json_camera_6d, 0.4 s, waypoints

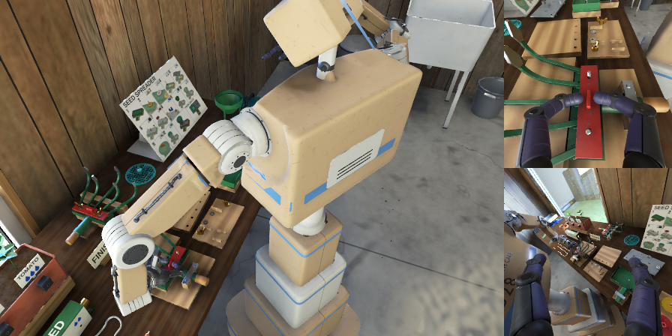R 71 -357 1215, -76 64 -7, -32 -28 91, 126, tips 0 -74 146, 0 74 147. L -261 303 1222, 26 -11 96, 94 25 -23, 14, tips 0 16 130, 0 -14 131. Base. Camera 1955, -1 -71 -71
{"right": {"position": [0.071, -0.357, 1.215], "rotation": [-0.565, -0.710, -0.420, -0.318, -0.282, 0.905], "gripper": 0.126, "thumb": [0.000, -0.074, 0.146], "index": [0.000, 0.074, 0.147]}, "left": {"position": [-0.261, 0.303, 1.222], "rotation": [0.217, -0.961, -0.170, 0.940, 0.253, -0.229], "gripper": 0.014, "thumb": [0.000, 0.016, 0.130], "index": [0.000, -0.014, 0.131]}, "base": [0.000, 0.000, 0.000]}

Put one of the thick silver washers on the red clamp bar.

{"right": {"position": [0.071, -0.357, 1.215], "rotation": [-0.564, -0.711, -0.420, -0.318, -0.282, 0.905], "gripper": 0.126, "thumb": [0.000, -0.074, 0.146], "index": [0.000, 0.074, 0.147]}, "left": {"position": [-0.263, 0.293, 1.205], "rotation": [0.217, -0.961, -0.170, 0.940, 0.253, -0.229], "gripper": 0.024, "thumb": [0.000, 0.021, 0.130], "index": [0.000, -0.021, 0.131]}, "base": [0.000, 0.000, 0.000]}
